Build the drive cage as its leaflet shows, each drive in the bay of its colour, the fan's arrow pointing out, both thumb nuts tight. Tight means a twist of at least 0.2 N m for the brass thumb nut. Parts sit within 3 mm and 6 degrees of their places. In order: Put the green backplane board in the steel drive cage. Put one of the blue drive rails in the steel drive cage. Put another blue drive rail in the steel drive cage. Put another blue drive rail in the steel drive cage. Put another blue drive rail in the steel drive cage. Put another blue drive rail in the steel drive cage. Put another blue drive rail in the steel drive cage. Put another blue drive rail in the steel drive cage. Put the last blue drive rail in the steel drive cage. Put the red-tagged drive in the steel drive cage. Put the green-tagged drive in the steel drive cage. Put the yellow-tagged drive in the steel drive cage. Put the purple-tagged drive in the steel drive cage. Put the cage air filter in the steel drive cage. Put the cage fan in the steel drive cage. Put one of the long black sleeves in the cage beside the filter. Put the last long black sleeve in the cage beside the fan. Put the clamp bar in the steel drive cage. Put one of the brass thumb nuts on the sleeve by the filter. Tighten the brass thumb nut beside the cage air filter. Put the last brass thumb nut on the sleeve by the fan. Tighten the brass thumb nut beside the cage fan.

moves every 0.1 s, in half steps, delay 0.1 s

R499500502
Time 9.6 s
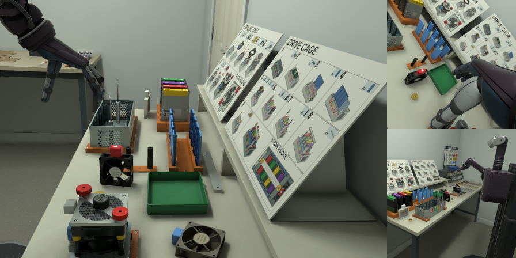C522 R444549407500600500587500549081t513490603i518589604m503590605r489590602l476588586e374535364

Rm500499500
Ri498500500m500484499r500491501l500498501
Ri496500500m500463488r500464495l502480506
Ri496500500m501453468r502447473l505455497
Ri497500500m502465463r502458456l506449473
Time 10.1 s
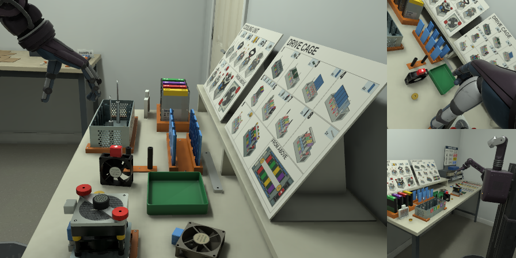C522 R444549407500600500587500549068t513490603i514589604m504552592r489552595l478565591e374535364

Rm501485474r502481463l503469461
Rr501497482l501490471
Rm500499495r500500496l500500487
Rm500500496r500500496l501500495
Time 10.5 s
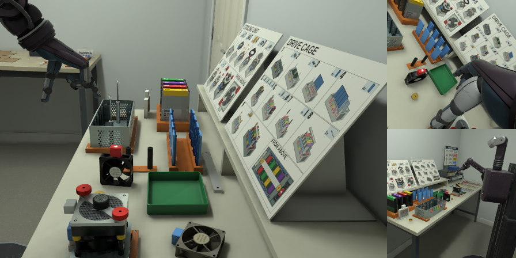C522 R444549407500600500587500549061t513489603i513589604m505536566r492533559l482532553e374535364

B500497498
Rr500500498 B500488492
Rr500500499 B500476484
B499465477
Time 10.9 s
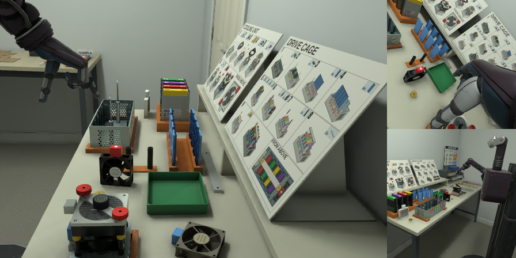C522 R445548397500600500589500546061t513489603i513589604m505537563r492533556l482533550e374535358

B499457472
R501500498 B499452469
B499450467
B499451467
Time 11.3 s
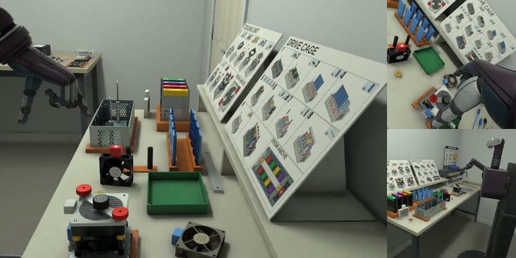C522 R448549370500600500592500539061t513489603i513589604m505537563r492533556l482533550e374535336

B499455470
B499462475
B499472482
B500484490
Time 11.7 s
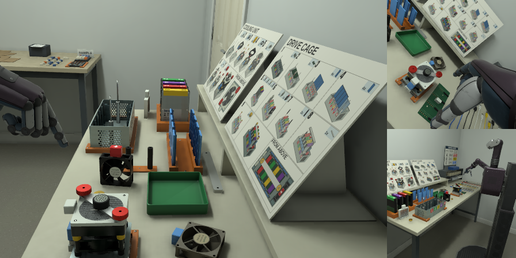C522 R448549345500600501595500532061t513489603i513589604m505537563r492533556l482533550e371535317

B500493495
B502491493
B504480486
B507468478
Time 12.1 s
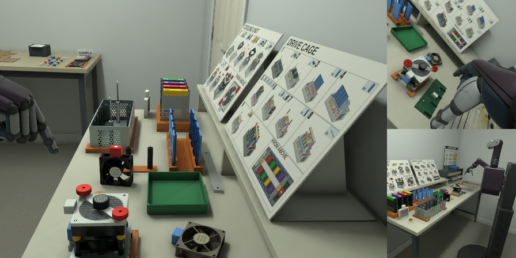C522 R448548340500600499596500529061t513489603i513589604m505537563r492533556l482533550e371535311

B508459471
B509452466
B509450465
B509452466
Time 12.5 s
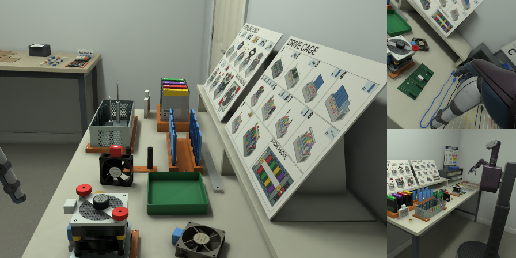C522 R449549309500600500598500520061t513489603i513589604m505537563r492533556l482533550e369535291

B508456469
B507463473
B505473481
B503485489
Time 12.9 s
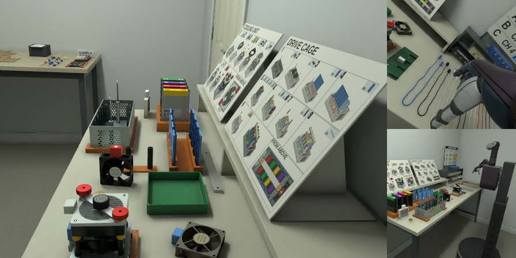C522 R447549286500600501599500512061t513489603i513589604m505537563r492533556l482533550e366535274

hold
hold
hold
hold
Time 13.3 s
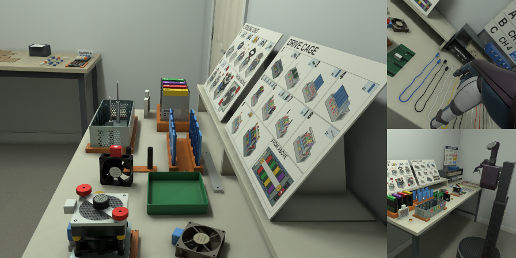C522 R446548286500600500599500511061t513489603i513589604m505537563r492533556l482533550e365535273

hold
hold
hold
hold
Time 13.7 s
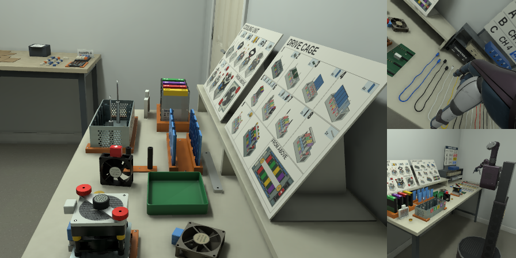C522 R447548285500600500599500511061t513489603i513589604m505537563r492533556l482533550e365535273

R501500503
R503502504
R506506507503498499500
R509510513504496500500e511512501
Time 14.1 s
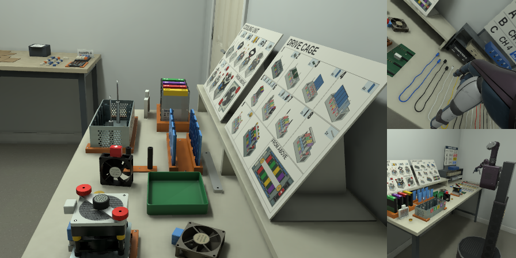C522 R447549285500600501599500512061t513489603i513589604m505537563r492533556l482533550e365535273

R512512517506494501500e515518500
R514514522507492499500e517518501
R517518525509490500500e513524501
R519520531510490498500e521524503
